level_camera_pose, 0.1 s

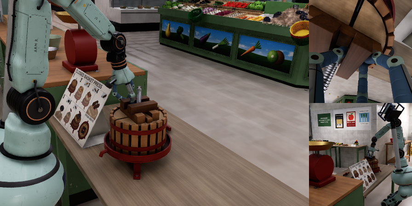R -90 441 1148, 23 97 13, -50 0 87, 23, tips 0 -34 146, 9 10 141, -6 10 142. Base. Camera 701, 2 37 93, 100 -4 0
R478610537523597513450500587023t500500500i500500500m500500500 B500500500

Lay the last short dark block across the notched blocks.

R478610537523597513450500587022t500498500i501501500m499501500
